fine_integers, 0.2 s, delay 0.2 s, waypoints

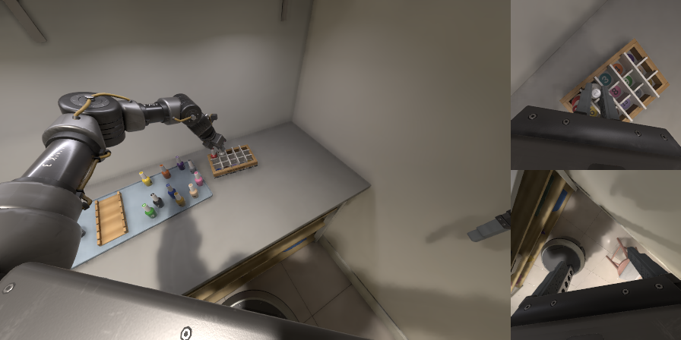R 364 -518 229, 0 0 -100, 0 -100 0, 110. L 723 289 80, 41 -14 -90, -34 -94 0, 15. Base. Head 10 48. Camera 128 14 619, 66 12 -74, 17 -98 0
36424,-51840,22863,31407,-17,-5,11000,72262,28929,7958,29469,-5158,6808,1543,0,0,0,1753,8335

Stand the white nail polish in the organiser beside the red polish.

36435,-51857,22854,31406,-18,-3,11000,72274,28935,7933,29456,-5156,6801,2543,66,-1,-8,1743,8335
